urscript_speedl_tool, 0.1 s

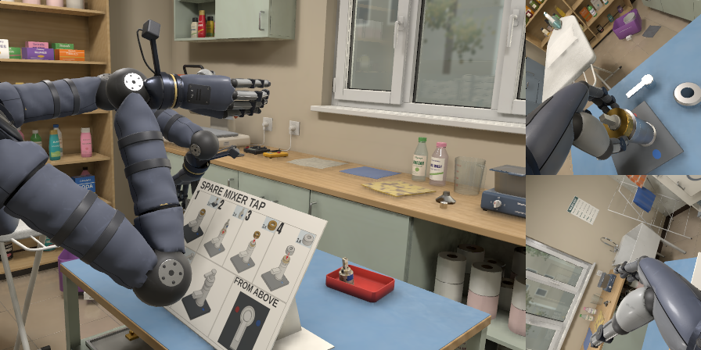R -49 24 983, 40 -10 91, 91 17 -38, 96, tips 15 -12 123, 21 106 124, 4 106 125, -13 107 122, -28 104 102. L -190 382 1300, 0 100 -1, 61 0 -79, 42, tips 16 -19 124, 24 -76 125, 5 -76 125, -10 -40 63, -21 -39 57. Base. Camera 527, 1 21 98, 100 -3 0

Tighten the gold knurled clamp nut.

speedl(in_tool([0.000, 0.000, 0.000, 0.00, 0.00, 0.00]), a=5) # right
rq_move(0) # right
set_thumb([0.000, 0.000, 0.000]) # right
set_index([0.000, 0.000, 0.000]) # right
set_middle([0.000, 0.000, 0.000]) # right
set_ring([0.000, 0.000, 0.000]) # right
set_little([0.000, 0.000, 0.000]) # right
speedl(in_tool([0.000, 0.000, 0.000, 0.00, 0.00, 2.00]), a=5) # left
rq_move(182) # left
set_thumb([0.000, 0.000, 0.000]) # left
set_index([0.000, 0.000, 0.000]) # left
set_middle([0.000, 0.000, 0.000]) # left
set_ring([0.000, 0.001, -0.009]) # left
set_little([0.000, 0.000, 0.000]) # left
set_base([0.000, 0.000, 0.00])
